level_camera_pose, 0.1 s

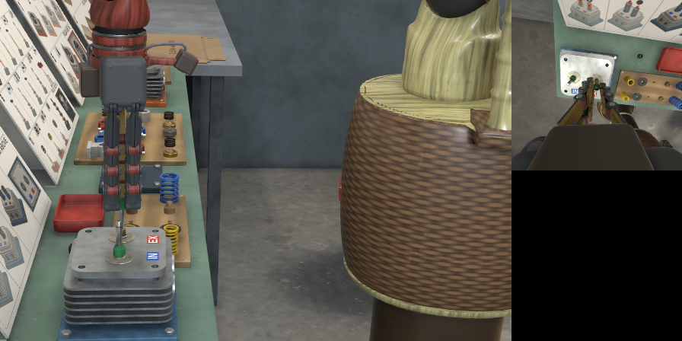R -152 386 962, 0 100 0, -28 0 96, 12. Camera 534, 2 34 94, 100 -5 0
R462596491500600500472500596012

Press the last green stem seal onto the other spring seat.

R462597490500600500472500596011
